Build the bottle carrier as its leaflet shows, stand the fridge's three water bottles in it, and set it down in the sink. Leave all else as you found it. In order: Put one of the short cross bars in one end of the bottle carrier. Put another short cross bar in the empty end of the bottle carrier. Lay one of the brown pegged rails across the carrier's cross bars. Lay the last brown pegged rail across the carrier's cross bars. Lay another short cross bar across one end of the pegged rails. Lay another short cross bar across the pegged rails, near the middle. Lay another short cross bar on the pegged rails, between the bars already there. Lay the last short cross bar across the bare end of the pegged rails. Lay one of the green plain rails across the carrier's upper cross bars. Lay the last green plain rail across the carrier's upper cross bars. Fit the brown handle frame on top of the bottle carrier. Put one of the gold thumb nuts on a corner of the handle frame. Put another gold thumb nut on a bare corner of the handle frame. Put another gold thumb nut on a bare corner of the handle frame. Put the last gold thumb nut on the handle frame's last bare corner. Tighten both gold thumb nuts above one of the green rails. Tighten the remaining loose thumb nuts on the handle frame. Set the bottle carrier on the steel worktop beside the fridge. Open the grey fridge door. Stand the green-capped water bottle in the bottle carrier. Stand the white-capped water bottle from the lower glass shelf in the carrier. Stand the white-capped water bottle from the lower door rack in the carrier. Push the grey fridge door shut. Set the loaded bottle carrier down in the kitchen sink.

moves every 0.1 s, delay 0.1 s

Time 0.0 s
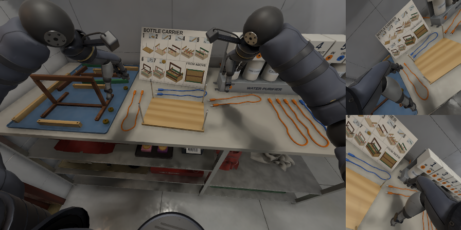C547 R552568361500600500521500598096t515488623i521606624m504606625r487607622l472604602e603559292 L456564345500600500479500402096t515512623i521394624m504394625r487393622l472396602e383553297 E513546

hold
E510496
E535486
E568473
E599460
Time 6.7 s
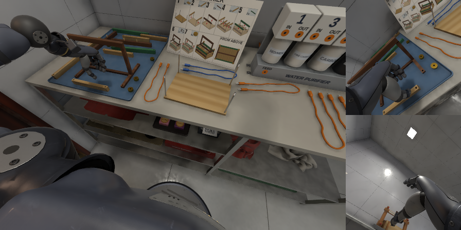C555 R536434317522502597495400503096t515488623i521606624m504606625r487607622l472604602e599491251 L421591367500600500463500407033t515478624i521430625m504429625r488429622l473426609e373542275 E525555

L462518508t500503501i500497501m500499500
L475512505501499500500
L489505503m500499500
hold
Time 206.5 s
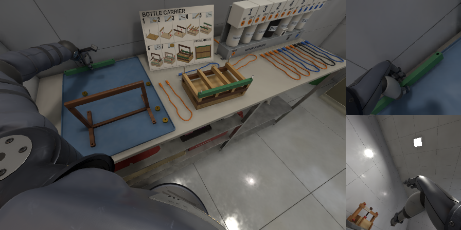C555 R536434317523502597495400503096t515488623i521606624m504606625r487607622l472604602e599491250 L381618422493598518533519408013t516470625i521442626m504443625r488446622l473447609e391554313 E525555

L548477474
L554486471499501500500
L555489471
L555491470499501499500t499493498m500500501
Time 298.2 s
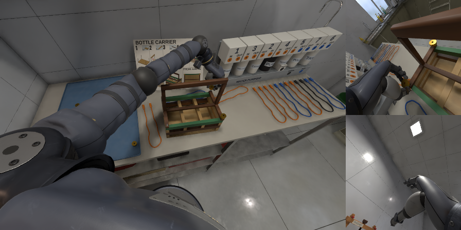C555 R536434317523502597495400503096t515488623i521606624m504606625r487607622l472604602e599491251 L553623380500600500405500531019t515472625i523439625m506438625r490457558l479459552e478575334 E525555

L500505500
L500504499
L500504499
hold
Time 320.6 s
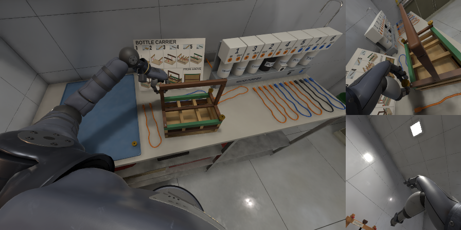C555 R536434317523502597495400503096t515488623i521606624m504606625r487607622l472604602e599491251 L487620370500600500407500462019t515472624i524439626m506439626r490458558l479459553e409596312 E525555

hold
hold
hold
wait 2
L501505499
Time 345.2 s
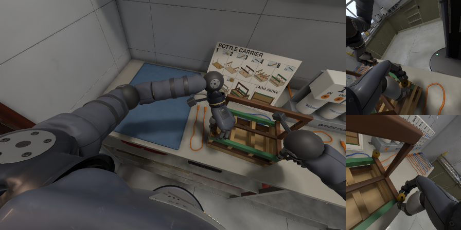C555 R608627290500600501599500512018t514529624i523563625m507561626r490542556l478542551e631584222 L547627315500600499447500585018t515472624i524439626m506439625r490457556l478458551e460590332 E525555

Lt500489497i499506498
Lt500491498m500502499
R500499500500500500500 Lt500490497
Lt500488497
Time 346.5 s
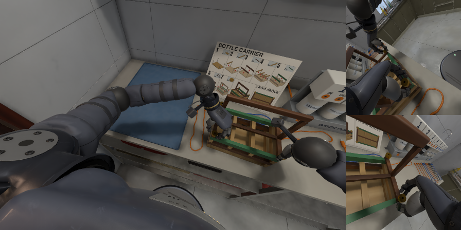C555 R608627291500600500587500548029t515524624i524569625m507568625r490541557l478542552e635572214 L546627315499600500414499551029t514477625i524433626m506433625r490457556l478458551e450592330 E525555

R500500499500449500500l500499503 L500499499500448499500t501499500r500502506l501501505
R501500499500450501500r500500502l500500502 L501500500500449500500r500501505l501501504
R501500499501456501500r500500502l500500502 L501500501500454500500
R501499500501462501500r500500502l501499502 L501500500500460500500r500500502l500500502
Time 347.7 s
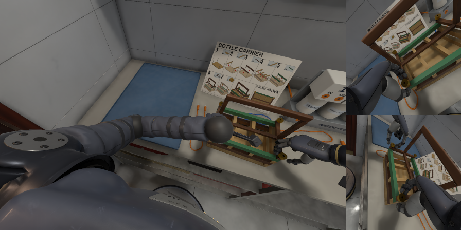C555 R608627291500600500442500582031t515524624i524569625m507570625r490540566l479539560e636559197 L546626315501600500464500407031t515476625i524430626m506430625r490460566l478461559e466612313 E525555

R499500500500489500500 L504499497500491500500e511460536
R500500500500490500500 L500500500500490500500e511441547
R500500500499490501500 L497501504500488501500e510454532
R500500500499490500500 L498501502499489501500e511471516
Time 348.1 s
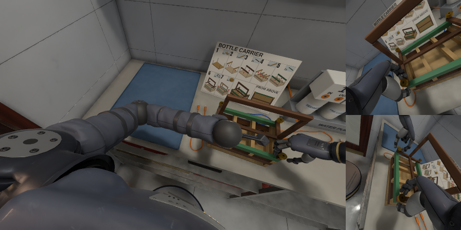C555 R608626291500600501430500572031t515524624i524569625m507570625r490540566l479539560e637559199 L547626314501600501478501403031t515476625i524430626m506430625r490460566l478461559e471598325 E525555

R499500500500490500500 L500499499499490500500e513474512
R500500499500490500500 L500499500499490500500e512473511
R500500500500491500500 L499499500500490500500e512477507
R500499501500494500500
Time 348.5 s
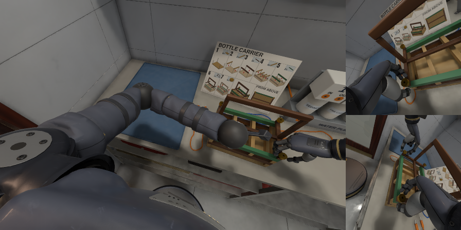C555 R608626291500600500420500561031t515524624i524569625m507570625r490540566l479539560e637561202 L547626314501600500494500400031t515476625i524430626m506430625r490460566l478461559e476586331 E525555

R499499500500498500500 L500500500
hold
hold
R501501500t500504500i500495500m500495500 L500499500499500501500t500494500i500507500m500505500e501494502
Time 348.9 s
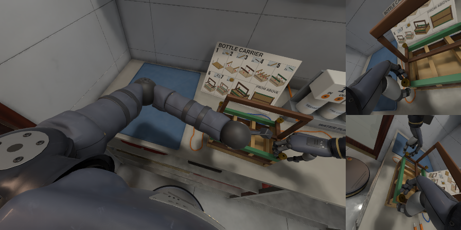C555 R608626291500600500417500556031t515524624i524569625m507570625r490540566l479539560e637561203 L546627314501600500499500400031t515476625i524430626m506430625r490460566l478461559e478583331 E525555

R501501500500501499500 Le502491503
Rt500504500i500495500m500495500 L500499500500501500500t500495500i499507500m500505500
R500500500500501500500t500503500i500495500m500495500 L500500500t500495500i499507500m500505500
R500500500500501500500t500503500i500497500m500495500 L499500500500501500500t500499499i499503499m500501499
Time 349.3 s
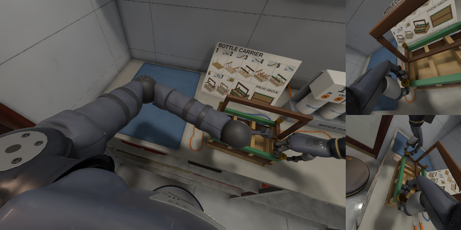C555 R608627291501600500418500557022t515528624i524565626m507565625r490540566l479539560e637561203 L546627314500600500498500400021t515471625i524436626m506435625r490460566l478461559e478581332 E525555

R500500500500503500500t500499500i500500499m500495500 L499500500500503500500t500494498i499504498m500502499
R500500499500510500500t501503499i499497499m500499499 L500500499500510500500t500489497i499506497m500503498r500500497l501500497
R500500499500518500500t501508498i499495499m499498498r500500498l500500498 L500500499500518500500t500488497i499507498m500505499
R500500499500527500500t501511498i499494499m499496498r500500497l501500497 L499500500500527500500m500504498r500500497
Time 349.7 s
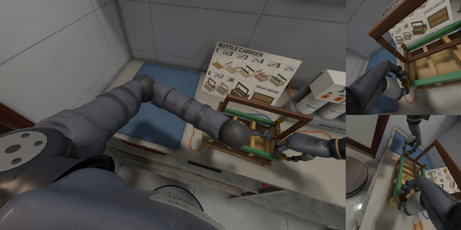C555 R608627291500600500422500563020t515528624i524564625m507562626r490540566l479539560e637561202 L546627314500600500491500400019t516470624i524437626m506436625r490460565l479461559e476580333 E525555

R500500499500533500500t502510498r500500497 L499499500500534500500i499507498m500505498r500500497l501499498e471481514
R499500499500536500500t502510497i499493498m500494498r500500497l501501497 L499500500500537500500l501499498
R499500500500536500500i499492498r500500497 L499500500500537500500r500500497l500500498
R499500499500535500500r500500497l500500498 L499499500500536500500r500499497l500500498
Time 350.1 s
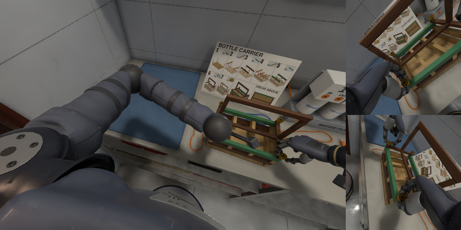C555 R608627291500600500457501590018t514530624i524563626m506563625r490540562l479539556e636558195 L546627314499600500448500414018t515470624i524437626m507436625r490460561l479460555e466573338 E525555

R499500499500534500500i499493498m500495498r500500497l500500498 L499500500499535500500e471483506
R499500499500537500500 L500500500499538500500r500499498l500499498
R499500500500540500500r500501498l500501498 L500500500499540499500
R500500500501540500500 L499500500499540499500e481475504
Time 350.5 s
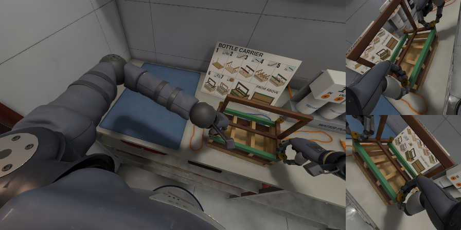C555 R608627290500600500507500600018t514530624i524563626m506562625r490540559l479540554e636558194 L546627314499600500412499453018t515470624i524438626m507436625r490459558l479460553e454566340 E525555

R500499500500537500500 L499500500499538500500t501489497r500499498l500499499
R499499500500535500500t503511498r499501498l500501498 L500500500500535500500
R499500500500534499500 L500500500500534500500
R499500500499532499500 L500500501500533499500
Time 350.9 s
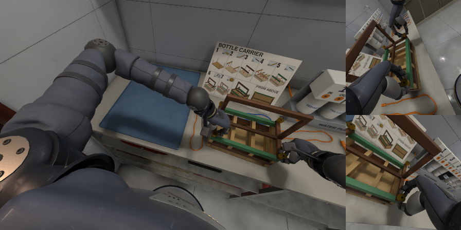C555 R608627290499600501558500582018t514529624i524562625m506562625r490541557l479541552e636564202 L546626314499600500400499506018t515470624i524438625m507436625r490458556l478458551e449556342 E525555

R500500500499531500500t504511497r500502499 L500500501500532499500
R500500500499532500500 L501500500500532500500e506525498
R499500501499538500500 L501500500499538500500e510545495
R499500501499544500500 L500500500499545500500
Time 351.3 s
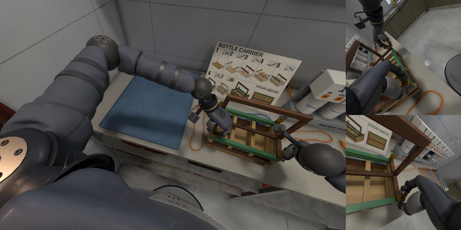C555 R608627290500600501588500547018t515529624i524563626m506562625r490543556l478542551e635572214 L546627315499600500414499551018t516470624i524438625m507437625r490458556l478458551e452557342 E525555

R499500501499535500500e491516535 L500500500499537499500
R500500501499517500500 L500499499500519500500
L500499499
hold
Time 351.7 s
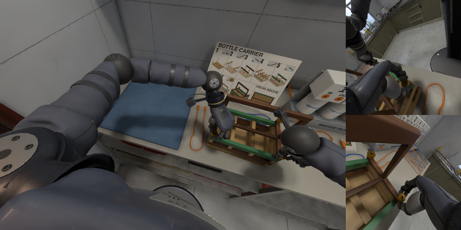C555 R608627290500600501600500503018t514530624i524563626m506562625r490543555l478542551e632578226 L546627315500600499447501585018t516470624i524438625m507437625r490458556l478458551e458567340 E525555

hold
hold
R499500500500499500500t502507499i499495499m500497499 L500500500500499500500t500492498i499504499m500503499r500499500
R499500501500496500500t500502500i500498500m500499500 L500500500500496500500t500498500i500501500m500501500r500499500
R500500501500491500500t500499500i500501500m500501500 L500500500500491500500t500501500i500499500m500499500r500501500
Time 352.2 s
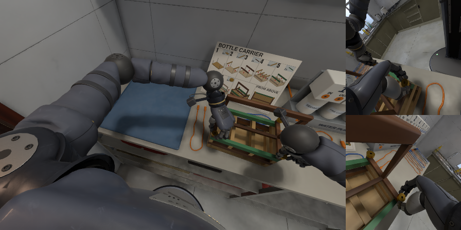C555 R608627291500600500600500503018t515530624i524563626m506562625r490543555l478542551e632578227 L546627315500600500447500585018t516470624i524438625m507437625r490458556l478458551e459567340 E525555

R500500501500485500500t500498500i500502500m500502500 L500500501500485500500t500502500i500498500m500498500r500501500
R500500500500475500500t500497500i500503500m500503500 L500500501500474500500t500503500i500496500m500496500
R500500499500466500500t500496500i500505500m500505500 L499500501500465500500t500504500i500494500m500495500e479485503
R499499499500463500500m500505500r500499502l500499501 L499500500500462500500t500503500i500494500r500502503l500500503
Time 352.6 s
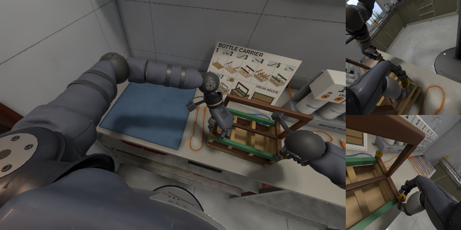C555 R608627291500600500597500525023t515527624i524566626m506565625r490543555l478542551e634575221 L547627315499600500428500570024t515473625i524435626m507434625r490458556l478458551e454566340 E525555

R500499499500464500500r500498506l500498505 L499499499500464500500i500497500r500501506l500501504e488477503
R500500499500466500500i499501499r500499504l500499504e503478467 L499500499500466500500r500501505l501503504
R501500500500467500500r500499506l501499506 L500500499500466500500l501502504
R501499500500465500500r500499505 L500500499500463500500r500500502l500500503
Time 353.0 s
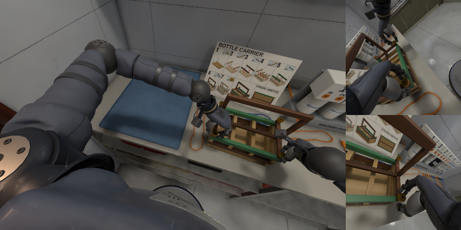C555 R608627291501600500571500571031t515524624i524569626m506570625r490541560l478540555e636567207 L546626315499600500403499525031t515476625i524430626m507430625r490460561l478460555e449557342 E525555

R500500499500462501500r500499505l501499503 L500500500500460500500r500500502l500500503
R500500499500461501500r500500502l500500502 L501499501500459500500r500500502
R501500500500463501500r500500501 L502499501500461499500r500500502
R502500500500465500500 L501500501501463500500r500500502
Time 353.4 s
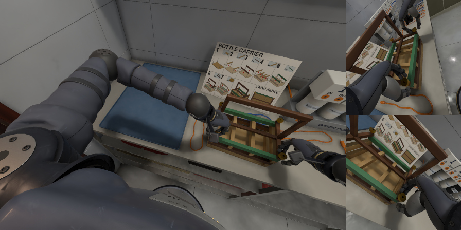C555 R608627290500600499524501597031t515524624i523570625m506570626r490540566l479539559e636560196 L546627315499600499405499470031t515476625i524430626m507430625r490460564l478461559e450565341 E525555

R501500500500466500500 L500501500501464500500
R501500500500466500500 L500500500500464500500e531514494
R501500500500466500500 L500500500500465501500
R500500500500465501500 L501500500500465501500
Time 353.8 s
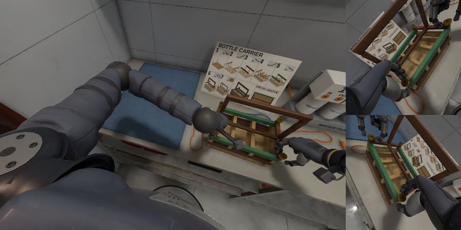C555 R608627290501600499474501597031t515524624i523570625m506570626r490540566l478539560e636558194 L546627315501600499433500426031t515476625i524430626m507430625r490460566l479461559e460573339 E525555

R500500501500462501500 L501501500500462501500
R499500501500459500500 L500501500500458501500e540507488
R499499501501465500500 L499500499500464501500e536494492
R499499500501481501500 L500499500501481501500
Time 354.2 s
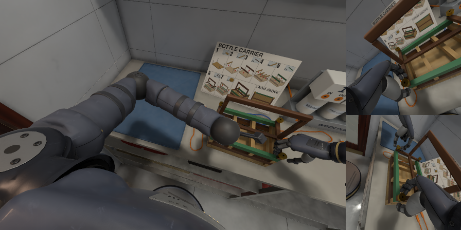C555 R608627291501600499428501569031t515524624i523570625m506570626r490540566l478539560e637560200 L546627315501600499483499402031t515476625i524430626m507430625r490460566l479461559e474579334 E525555

L499500500500494501500
R498500499500499500500
L499500500
R500500500
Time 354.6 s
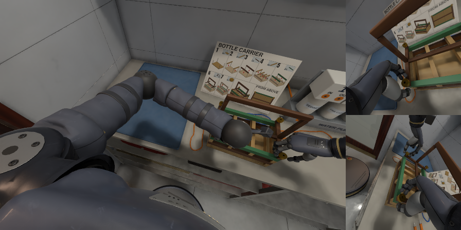C555 R608626291500600501417499556031t515524624i523570625m506570626r490540566l478539560e637562203 L546626315500600500500500400031t515476625i524430626m507430625r490460566l479461559e479577333 E525555

Rt500505500i500496500m500495500 Lt500494500i500506500m500504501
R501500501499501500500 L500500500501501500500e502491502
Rt500505500i500496500m500494500 Lt500494500i500507500m500505500e503490502
R499500501499501499500t500504500i500496500m500494500 L500500500500501500500t500498500i500507500m500506500
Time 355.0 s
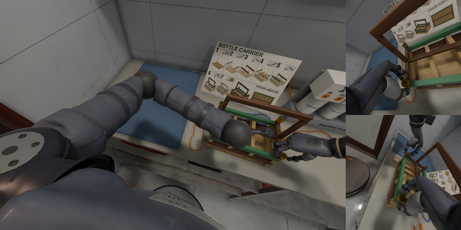C555 R608627291500600500417500556024t515528624i523567625m506566626r490540566l478539560e637562203 L546627315500600500500500400023t515472625i524435626m507433626r490460566l479461559e479576334 E525555

Rt500499500i500496500m500494500 Lt500500499i500504500m500506500
R500500500500501500500i500496500m500500499 L500500500500502500500t500496499i499503499m500502499
R500500499500506500500t501504499i500501500m500498499 L500500499500506500500t500491498i499504498m499502498r500500499l500500499
R501500499500513500500t501510498i500499499m500497498r500500499l501500499 L500500499500513500500t501487497i499505498m499503498r500500497l501500497
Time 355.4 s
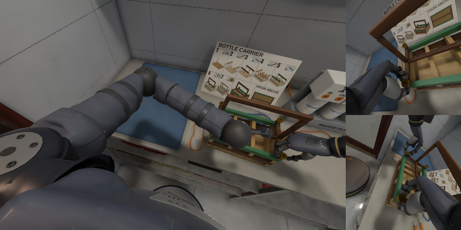C555 R608627291500600499418501557021t515527625i524563625m506562626r490540566l478539560e637562204 L547626315500600500498500400020t515472625i524438626m507437626r490460566l479461559e480574334 E525555

R500499499500522500500t501511498i500498499m500495499r500500497l501500497 L499500499500521500500
R499499499500530500500t501509498i499496499m500495498 L499500500500530500500i499506498m500505498r500500497l501499497e476484511
R499500499500535499500m500494498r500500497l501500497 L499500500500536500500t500489497r500500497
R499500499501536499500t502509498i499495499m499493498r500500497 L499500500500537500500t500488497i498507498l500500498
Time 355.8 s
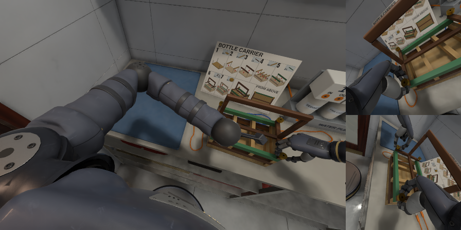C555 R608627291500600499439501579018t514530624i524564625m507563626r490540563l479539557e636560198 L546627315500600500469500405018t516470624i524438626m506437625r491460562l479461556e473570337 E525555

R499500499501535500500t502511497m499493497l500500498 L500500500500536500500r499500497l500500498e469485508
R499500499500534500500r500500497l500500498 L500500500500536500500l500500498
R499500499500535500500m500493497l500500498 L500500500499537500500t499488497i499507498r500499497l500499498
R499500500500538500500t503511497i499495498r500501497l500501498 L499500501499539500500e473480504
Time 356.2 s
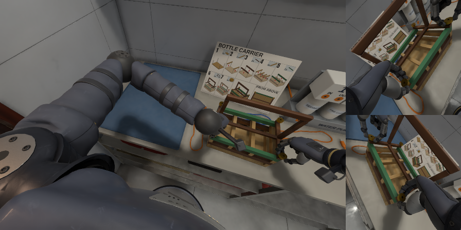C555 R608627291500600499485501599018t514531624i523564625m506562626r490540560l479539555e636558194 L547627315499600501425500434018t516470624i524438626m506437625r490460559l479460553e460564341 E525555

R499500500500540499500 L499500501499541500500
R499499500500538499500 L500500500500538500500r499499499l500499499
R500499500501534499500r499501499l500501498 L500500500500534500500e498474501
R500499500500531499500 L500500500499531500500
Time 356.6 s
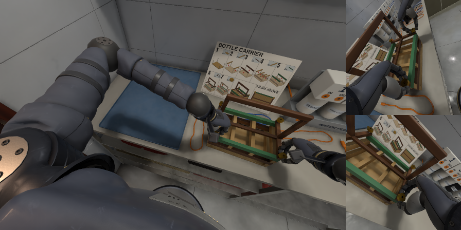C555 R608627291500600499539501592018t514531624i523564625m506562626r490541558l479540553e636562198 L546627315499600500401499485017t515470625i524438626m506437625r490459557l479459552e452555342 E525555

R500499500500529499500 L500500501499530500500i499506498r500498499
R500499501500528500500r500501499e500514528 L500500501500528500500
R500499501500527500500 L501500501500527500500e503511500
R500499501499526499500 L501500501500527500500e496531501
